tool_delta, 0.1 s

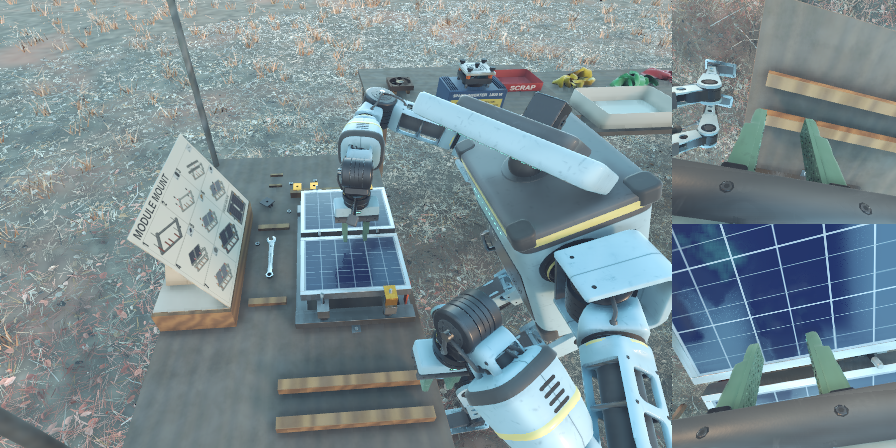R 49 693 688, 0 100 -1, -100 0 -8, 42. L 181 655 275, -1 100 0, -100 -1 -9, 34. Base. Camera 1643, 0 69 73, 100 0 0

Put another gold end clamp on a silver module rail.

R451520499499500501500 L500500500500500500500 B500500500
